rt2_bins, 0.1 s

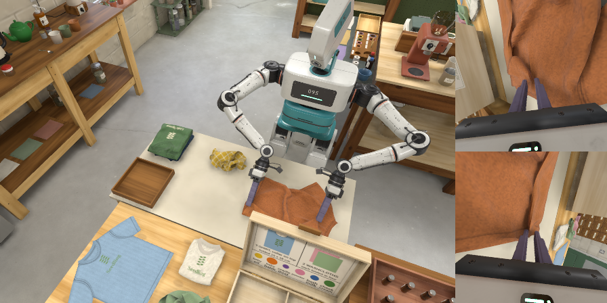R 638 -113 831, 75 -1 -66, 66 0 75, 16. L 584 205 835, 69 -8 -72, -72 -1 -69, 20. Base. Camera 1304 68 2018, -59 -26 -76, -40 91 0

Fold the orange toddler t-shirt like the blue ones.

0 128 128 128 128 128 128 224 128 128 129 128 128 128 216 128 128 128
